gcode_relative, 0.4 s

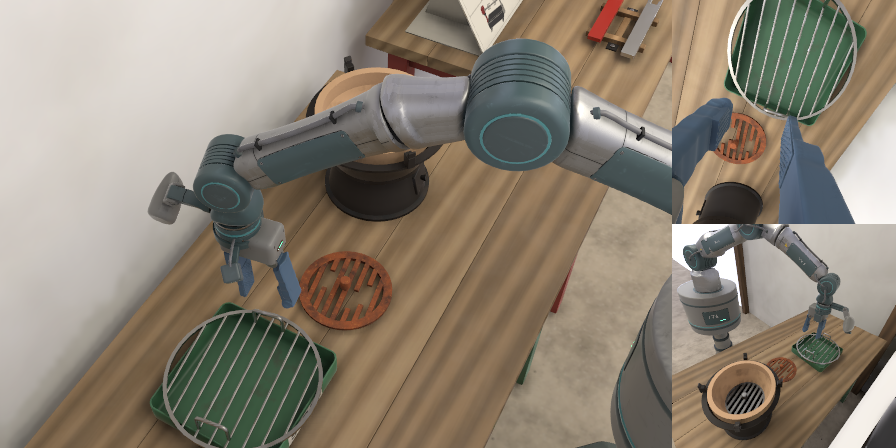R 616 403 185, 0 0 -100, 91 42 0, 57. Camera -1 787 1218, 46 -42 -78, -70 -72 -3

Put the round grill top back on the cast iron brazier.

G91 G1 X-5.4 Y68.4 Z-50.6 A-0.5 B0.4 C-0.1 S57.2
